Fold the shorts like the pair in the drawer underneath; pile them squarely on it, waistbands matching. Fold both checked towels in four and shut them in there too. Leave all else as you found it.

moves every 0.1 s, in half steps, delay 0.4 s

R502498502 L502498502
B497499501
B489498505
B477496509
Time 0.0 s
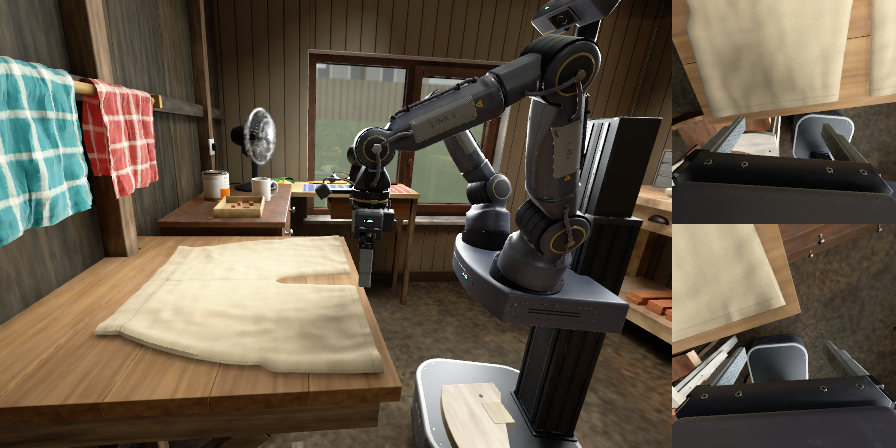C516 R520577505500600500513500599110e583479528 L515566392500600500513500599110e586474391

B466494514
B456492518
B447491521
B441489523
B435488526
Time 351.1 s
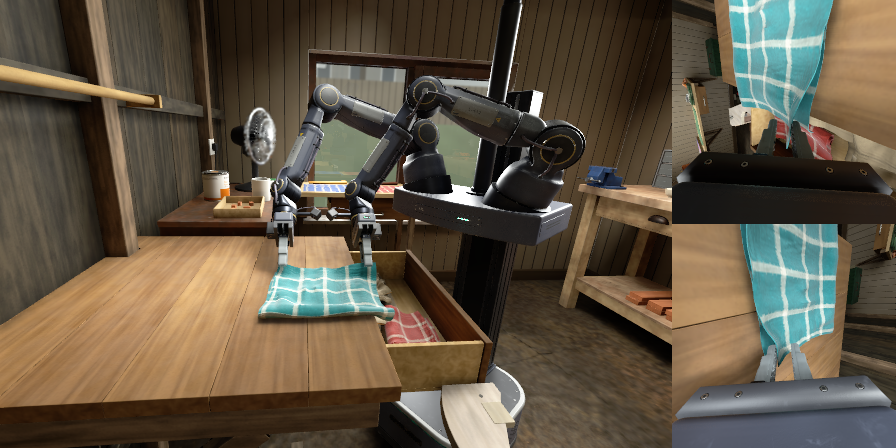C516 R469584433506568427506427432020e491480514 L522583436506568427495573568020e560477479

R501462531500500500503 L500462529500500502503
R500462527 L500462527
R499462525500500500504 L500462527500500500504
R501458524 L500460527
R501458524 L501458524
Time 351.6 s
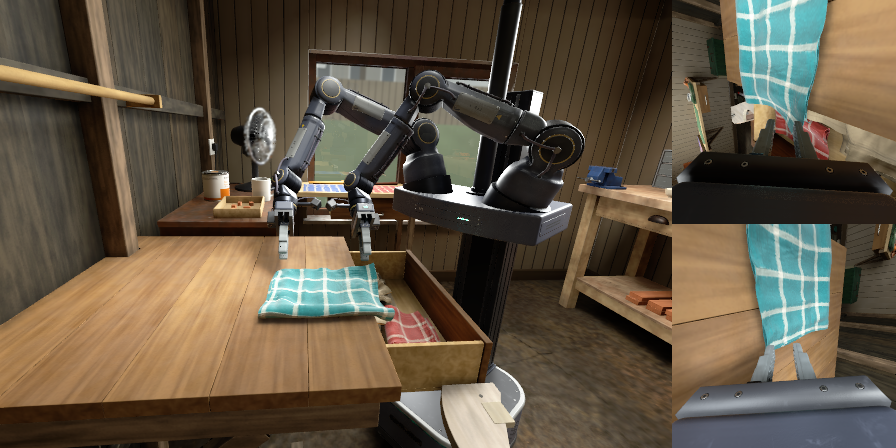C516 R468575440506568427506427432029e494472519 L521575443506568427494573568029e563471481

R501466516 L502466518
R500478510 L503476512
R501488504 L501488506
R502494502
L502498500
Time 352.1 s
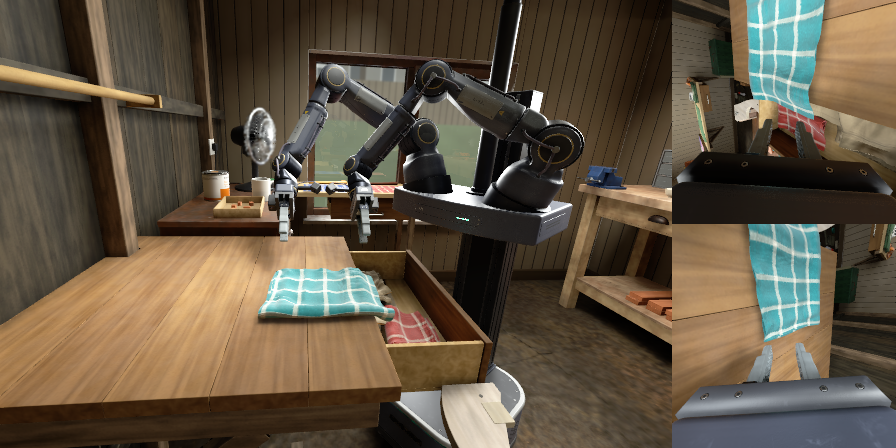C516 R468566446506568427506427432033e498463523 L521566449506568427494573568033e566465482

hold
hold
hold
hold
L503500497
hold
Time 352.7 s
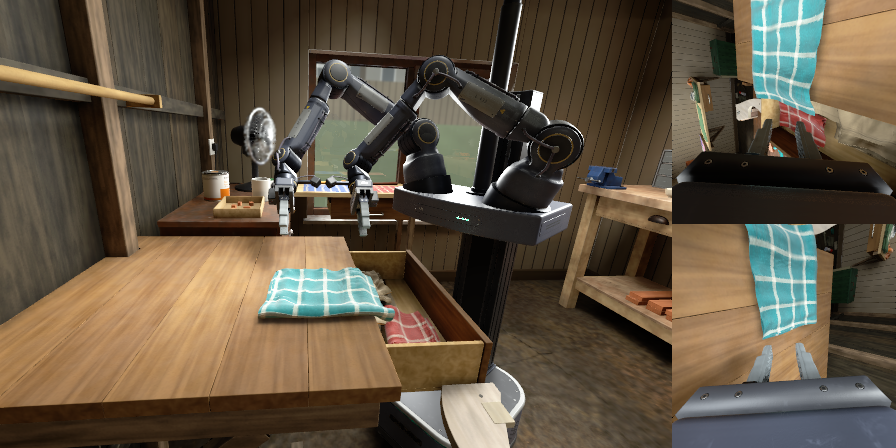C516 R467564447506568427506427432033e498462524 L520564450506568427494573568033e567464482

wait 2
R504500491502502502503 L504494479496500499503
R504502483505504503505 L504492454489502496505
R506504472507508505500 L507488427485504495500
R507504466508512507504 L509486412482506494508
R510502461508512507500 L510484406480506494500e492506490
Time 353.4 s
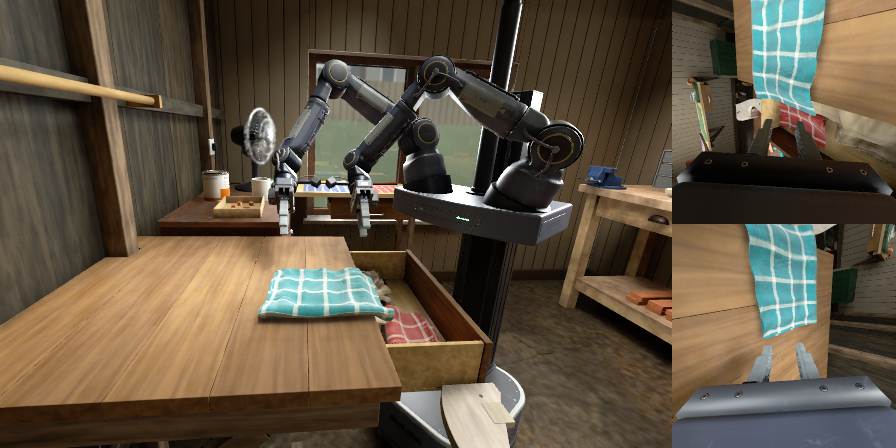C516 R467564447505569427506427432033e498462523 L521564448506567426494574567033e567464481

R510500461508512508503 L510484406480508494503e493510495
R509496459506514509500 L512484405480508492500e492510492
R511496457504516509503 L514484405480510492503e489512488
R513494454503516512500 L514486405480512492500e490512490
R517494455503516512504 L515486409482514492504e491514496
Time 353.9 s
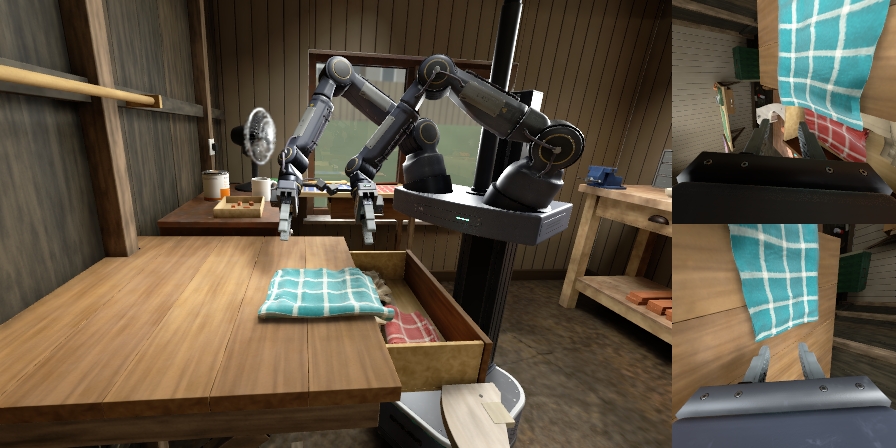C516 R468565438495573432503432426044e500460516 L522561426506554416502584555044e565465478

R519492455500518510500 L517488408482516492500
R522488452499518513504e467556519 L517492408484518491504
R526486451497520513500e471560506 L519496410484520491500
R534484448493522514505 L522496411486524491505
R542488448491526514500 L524502415486528491500
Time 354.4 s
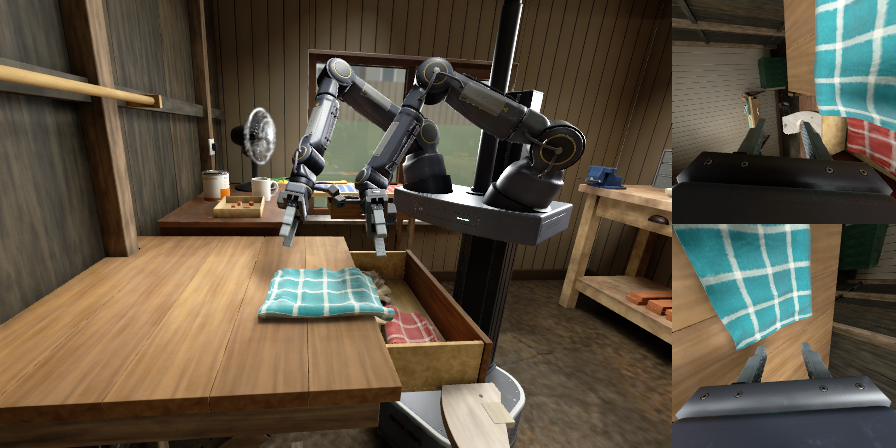C516 R472564425478574436498434425051e497465517 L525557401499539408514591538051e562468476

R552488448486526513505 L526508421488530492505
R560492454482526512500 L527514435495532495500
R564496464480526511505 L532518448499534494505
R570500473479524509500 L532522467502534498500
R572504482479524507505 L529524481504534501505
